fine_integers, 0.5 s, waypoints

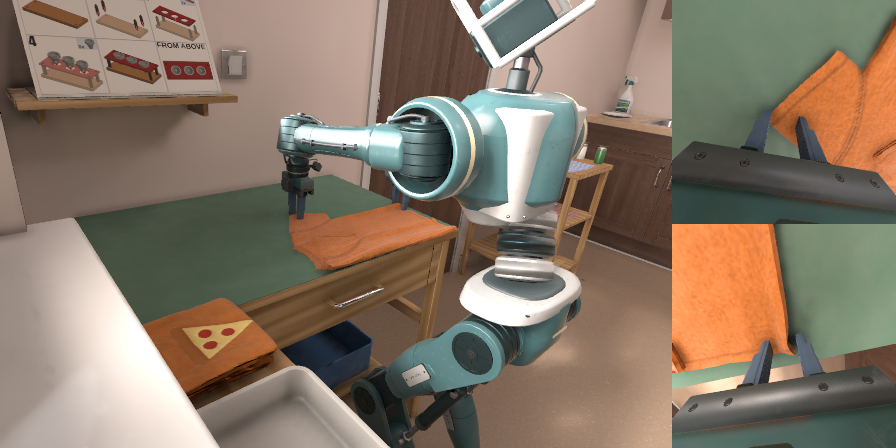R 474 -230 15, 0 0 -100, 100 -3 0, 34. L 587 112 14, 0 1 -100, -100 4 0, 35. Base. Camera -424 836 516, 69 -61 -39, -64 -77 7
47425,-23007,1479,22562,21859,57,3362,58663,11222,1439,-21695,22646,83,3509,0,0,0

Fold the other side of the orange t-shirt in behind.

47431,-23008,1092,22570,21852,57,3364,58662,11223,1039,-21695,22641,67,3703,-4,1,0
